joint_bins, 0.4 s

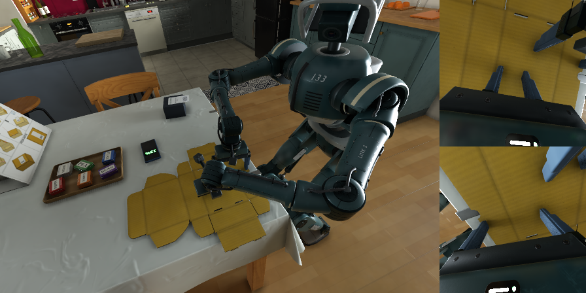R joints 86 5 -92 85 83 -89 -3, 440 48 779, 5 -4 -100, 99 -11 5, 110. L joints 74 35 -75 78 98 -75 -52, 541 109 782, -1 -47 -88, -100 2 0, 40. Torso joints 253. Base. Camera 625 580 1392, -21 -73 -66, -93 35 -9

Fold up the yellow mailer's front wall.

128 128 128 127 128 128 127 255 123 126 127 124 126 132 124 94 128 128 128 128
